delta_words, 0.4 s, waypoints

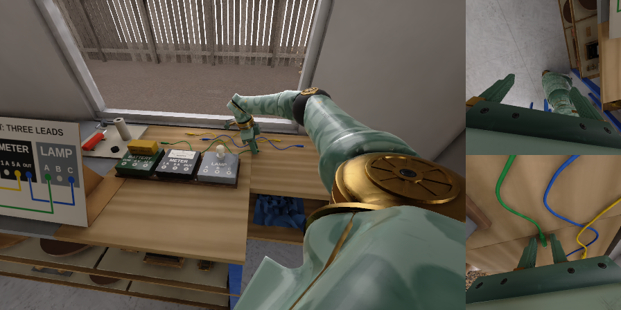R 96 496 613, 34 94 -5, 14 0 99, 27. L -485 163 -97, 0 100 0, 62 0 79, 110. Base. Head -52 41. Camera 511, 0 65 76, 100 0 0

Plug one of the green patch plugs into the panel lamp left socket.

R right 1 down 1 near 1 tipaway 0 close 26 L right 0 B500500500
